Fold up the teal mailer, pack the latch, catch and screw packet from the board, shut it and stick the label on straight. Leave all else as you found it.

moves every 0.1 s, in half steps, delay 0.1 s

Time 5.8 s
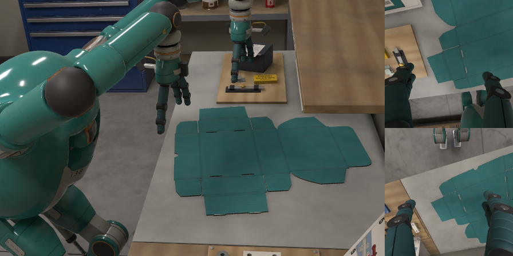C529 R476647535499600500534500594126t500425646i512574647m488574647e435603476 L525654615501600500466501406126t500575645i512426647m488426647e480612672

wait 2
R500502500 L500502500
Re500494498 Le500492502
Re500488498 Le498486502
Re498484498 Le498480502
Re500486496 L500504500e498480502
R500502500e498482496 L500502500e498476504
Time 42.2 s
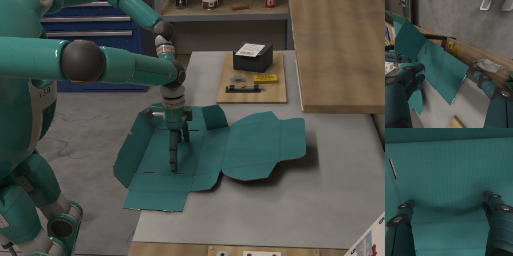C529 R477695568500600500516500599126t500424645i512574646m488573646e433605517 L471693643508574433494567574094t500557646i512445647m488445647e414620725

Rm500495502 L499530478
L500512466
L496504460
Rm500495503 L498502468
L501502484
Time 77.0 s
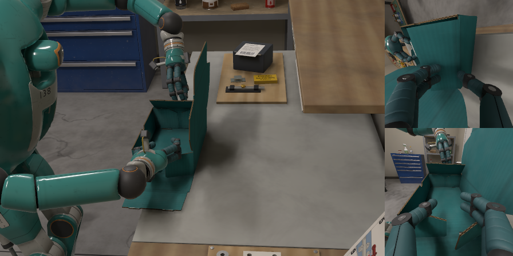C529 R468680551525518595597489476044t500469646i512530646m488530647e381657480 L481673606514578440530555578030t500524645i512477647m488477646e435619706

L508518494525492479500t500503500i500496500m500497500
L508532494519492475500
L509544490516492473500t500505500i500494500m500495500
Rm500501500 L511552487514492475500i500496500
Rm500500499 L511550487515492481500
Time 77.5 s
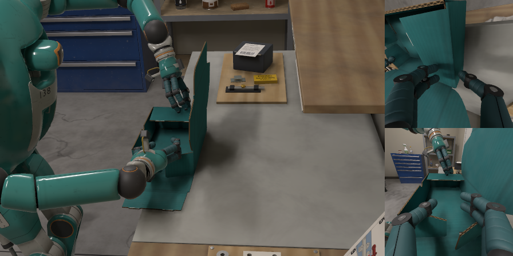C529 R468680551525518595597489476044t500469646i512530646m488530647e381657481 L483680604536582455533534588039t500528646i512470646m488473646e438621700

Rt500497500m500500499 L509542488517490487500
Rm500501500 L506532492519488491500
Rm500501501 L506528494520488493500i500503501
L506526494520488495500
L506526494520488495500i500504500
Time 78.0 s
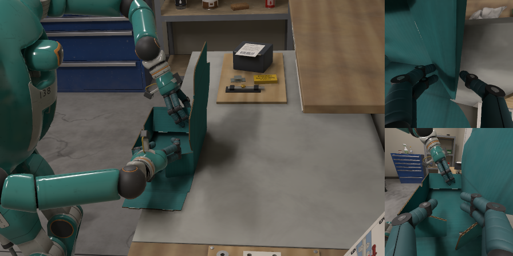C529 R468680551525518595597489476043t500470645i512530646m488530646e381657481 L485688602547584472526517595042t500529646i512468647m488472646e442626691

L504522494516490497500i500505500
Rt500496500 Li500505500
L502506500504498500500i500505500
hold
hold
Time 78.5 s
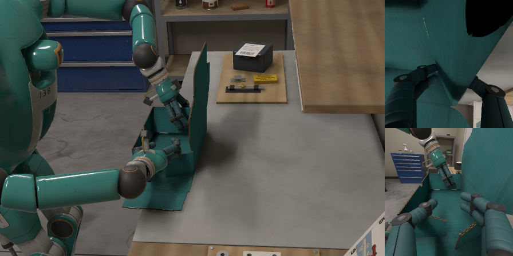C529 R468680551525518595597489476043t500470645i512530646m488530647e381657481 L485690601550585481522509597040t500529646i512472647m488472646e443628686

Rt500495501
hold
R496526500 L504502502502500500500t500495500i500502500m500505500
R496530500m500501501 L504504502506498498500i500501500
R496534500 L504504504508496498500t500495500
L504504504508494498500t500499500m500505500
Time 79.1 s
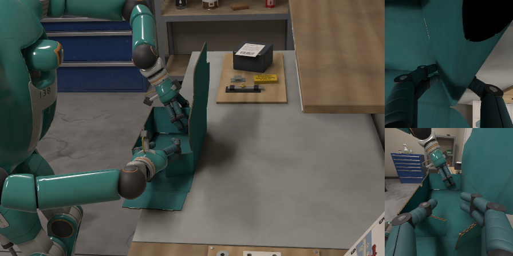C529 R468680551525518595597489476043t500469645i512530646m488530647e381657481 L485690602550585484521506598035t500526646i512471647m488476646e444628684

Rm500501500 L506506504508494498500t500501500m500505500
L506506504508496498500t500499500m500499500
L506504504508496500500t500490497i500508498m500506498
L506504506508494500500t500480493i500515496m500513496
L506502504508494498500t500476490i500520494m500519494
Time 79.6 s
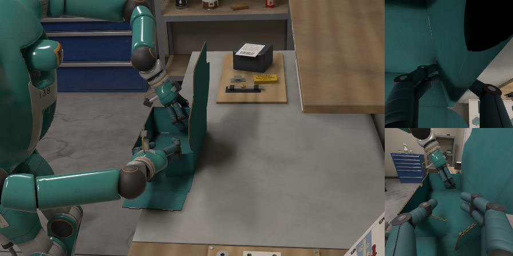C529 R468680551525518595597489476043t500469645i512530646m488530647e381657481 L485691604552585492516499599023t500518643i512475646m488479646e445628681

L506500504506496498500t500482492
R496532500m500502500 L506500504t500482492i500518494m500518494
L506502506t500482492
Lm500518494
L506502506
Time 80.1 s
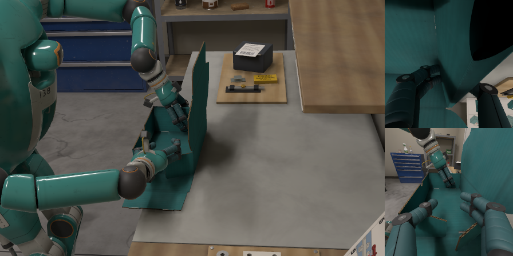C529 R468680551525518595597489476042t500470645i512530646m488529647e381657481 L486691604552585495515497599016t500514643i512479645m488482645e445628680

Rm500503500 L504500506496502502500
L504500506486510503500t500483492i500515495m500518493
L502500506476516505500
L502498506472518504500
Rt500494500m500503500 L500496502472516504500t500486494i500510497m500516494e477492555
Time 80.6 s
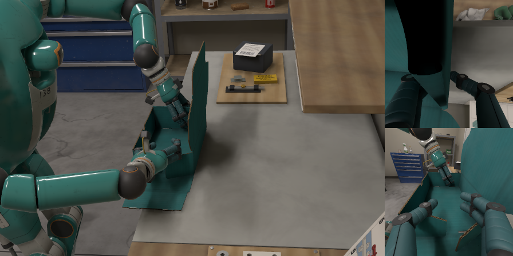C529 R468680551526518595596489476042t500470645i512530646m488529646e381657481 L486691606549584478524511596004t500508641i512487644m488487644e441627691

Rm500503500 L502498502474516504500t500492497i500505499m500512496
L502500500480512505500t500494498i500504499m500511496
Rt500493501 Lt500492497i500507498m500514495
L502500498t500493498i500506498m500513495
Lt500492497i500507497m500514494
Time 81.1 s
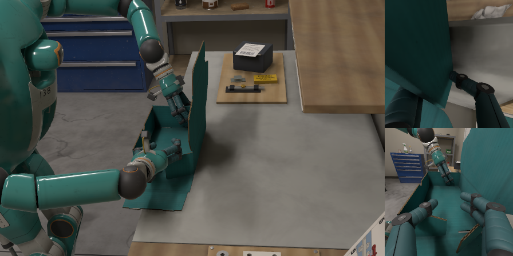C529 R468680551526518595596489476043t500470645i512530646m488530646e381657481 L486691606544582463531525592004t500508642i512486645m488487646e438626698

Rt500493501 Lt500489495i500509496m500515492
Lt500487494i500511496m500517492
Rm500501501 L502502496504498500500
R494534502 L502502494514492497500t500485493i500512495m500519491
L502502492522486495500
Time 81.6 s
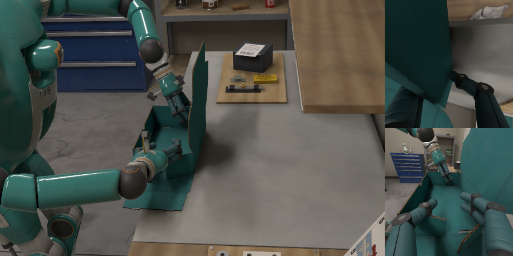C529 R468680551526518595597489476044t500469646i512530646m488531647e382657481 L486691606546583468529520594003t500508642i512487645m488488646e439626695

L502504492524484495500
L502504492526484496500
L504504492526484496500
L504502492522486497500i500510496
Rm500501500 L504502494514492499500
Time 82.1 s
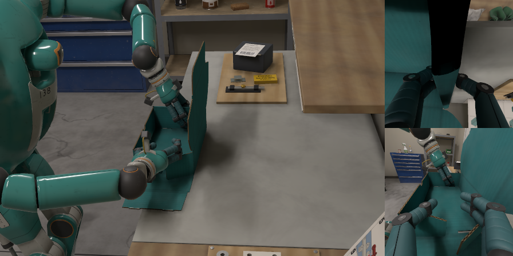C529 R468680551526518595596489476044t500469646i512530646m488530647e382657481 L486691605552585493516498599004t500510643i512488644m488489645e445627682

Rm500501500 L504502498500498500500
Rm500500499 L502502500486508501500
Rm500501500 L502500502476514505500t500482491i500508497m500517492
Rt500493500m500501500 L502498504472516506500
L502500504474516504500
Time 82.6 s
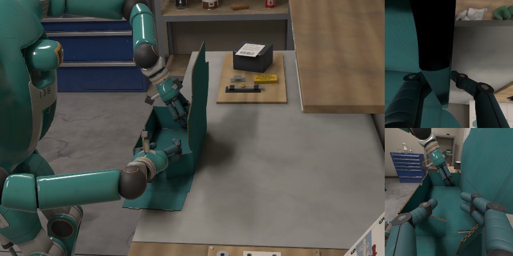C529 R468680551526518595596489476043t500469646i512530646m488529646e382657481 L486691606549585479523511597003t500509643i512488645m488488645e442627690

L500500504474516504500
Rm500501501 L500500502478512503500
L502500500488506501500
L502500498t500485492i500511495m500520490
hold
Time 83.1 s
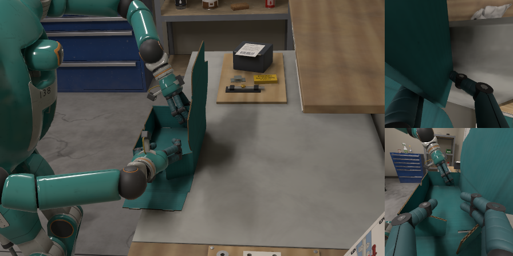C529 R468680551526518595596489476043t500469645i512530646m488530647e382657481 L486690606545581463531525592003t500508642i512487645m488487646e438627698

hold
Rt500493501 L502504500488508503500t500487493i500510496m500519490
Rm500501500 L502508502478514505500t500488495i500509497m500518491
L502510502476514505500t500490496i500508497m500517492
L502510502478512503500t500492497i500506498m500515493
L502512500486508501500t500490496i500507497
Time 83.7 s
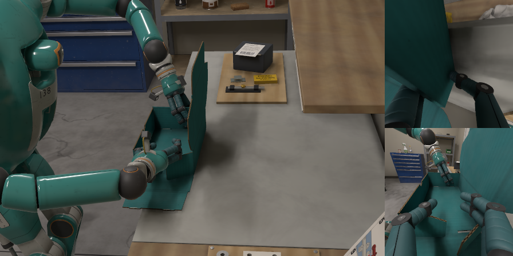C529 R468680551526518595596489476044t500469646i512530646m488530647e382657481 L486691606539577449537537585005t500509643i512486645m488488646e434627703

L502518502i500506498m500513493
L502522502t500490496
L502526502
L502530502
L500532502t500490496i500510497m500510495
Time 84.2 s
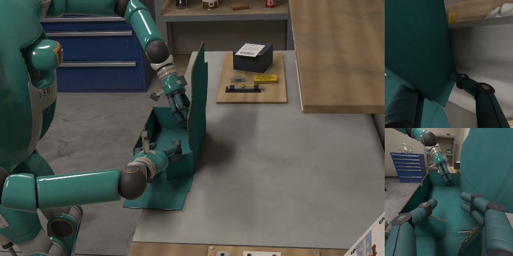C529 R468680551525518595597489476044t500469646i512530646m488530647e382657481 L486692606538575447538540584006t500509642i512484645m488488646e434628703

L500532502496506500500
hold
Lm500510496
Rm500500499
L500530502t500493498i500507499m500508497
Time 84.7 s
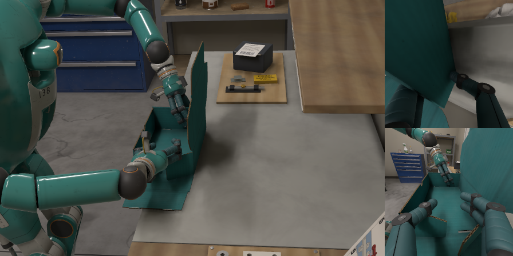C529 R468680551525518595597489476044t500469646i512530646m488530647e382657481 L486692606538575447538540584006t500509641i512484644m488488646e434628703

L500522502t500498500i500502500m500503499
L500514502t500501500i500499500m500499500
Rm500500501 L500506500t500502500i500498500m500498500
R494534502 L502500500498502498500t500503500i500498499m500497499
L502496500504498498500t500504501i500497500m500496500
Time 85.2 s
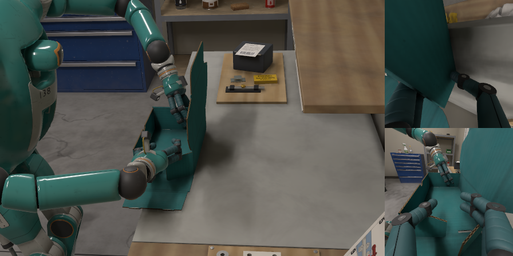C529 R468680551525518595597489476043t500469646i512530646m488529646e382657481 L486692606538575446539540583011t500512641i512481644m488486646e434627704

L504492498508496498500t500515502i500488501m500487500
Rm500502500 L506492496510494501500t500516503i500488502
L506492498512494501500i500493502
Rt500494500 L502486500512494501500t500506502i500500501
L498476502512494505500i500502501m500498500e515472487
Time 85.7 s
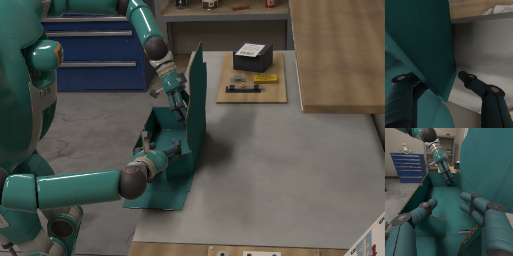C529 R468680551525518595597489476043t500469646i512530646m488529646e382657481 L486688606541580456534532588039t500528645i512471646m488473646e436625701

Rm500503501 L496462504512496509500t500501501
L492450508511496513500
L487444509513496517500
R494532502t500494501 L488442503513496519500t500504500i500496500m500496500
R494528502 L487452479519496523500t500513500i500487500m500487500
